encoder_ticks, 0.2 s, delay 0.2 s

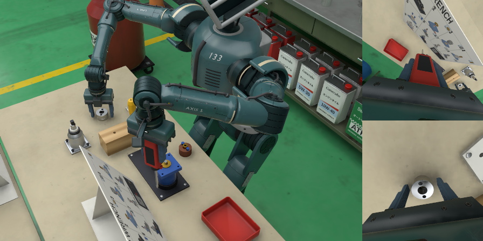R joints 96 59 -123 107 -95 63 -10, 415 -306 18, -1 -1 -100, -84 54 0, 70. L joints 127 45 -107 77 115 -106 61, 488 299 372, -3 -1 -100, 49 -87 0, 42. Torso joints 402. Base. Camera 808 954 1163, -39 -62 -68, -85 53 -1
3144,2724,650,3260,969,2769,1936,70,3497,2562,829,2928,3351,839,2742,42,402,0,0,2048

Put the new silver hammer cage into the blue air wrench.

3143,2727,649,3262,965,2763,1936,34,3498,2562,829,2927,3352,837,2742,27,402,0,0,2048
